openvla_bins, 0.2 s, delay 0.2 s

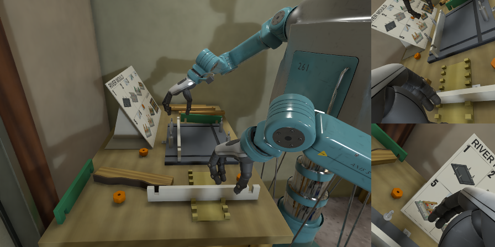R -30 -47 800, -3 91 40, -100 -1 -5, 56, tips 15 11 124, 22 82 126, 4 82 126. L 101 138 468, -1 91 41, 63 33 -71, 30, tips 15 -23 124, 21 -69 126, 4 -69 125. Base. Camera 431, 2 -91 -41

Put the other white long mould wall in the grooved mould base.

128 128 128 128 128 128 152 128 128 128 128 128 128 128 128 128 115 130 144 127 165 146 44 127 129 129 128 126 128 128 128 128 128 128 128
